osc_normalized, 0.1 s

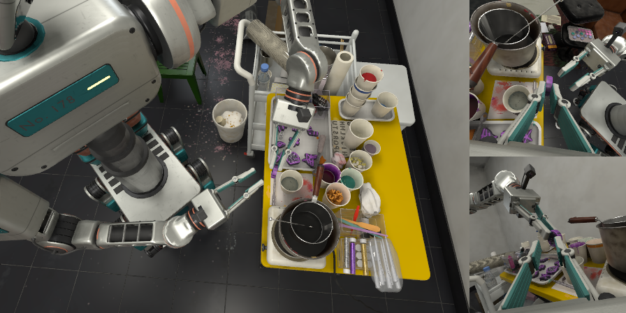R 422 246 146, 14 97 20, 99 -13 -5, 28. L 435 321 170, 34 -59 -73, -82 -57 8, 10. Camera 603 50 871, -34 25 -91, 65 76 -3

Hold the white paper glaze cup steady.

[0.000, 0.000, 0.000, 0.000, 0.000, 0.000, 0.61, 0.000, 0.000, 0.000, 0.000, 0.000, 0.000, 0.90]
